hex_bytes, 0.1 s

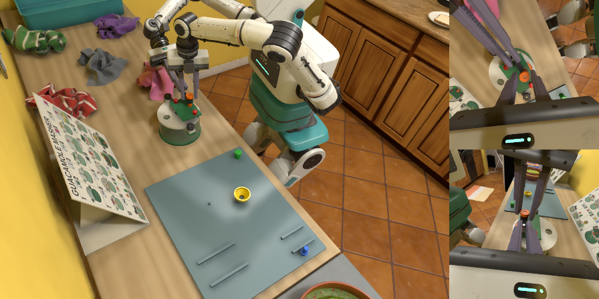R -112 736 936, 48 43 -77, -85 0 -53, 10. L -83 733 891, 0 100 0, 99 0 16, 33. Base. Camera 893, 4 75 66, 100 -6 0

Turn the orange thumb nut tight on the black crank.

800800800800800800EBB800800800800800800F90800800800
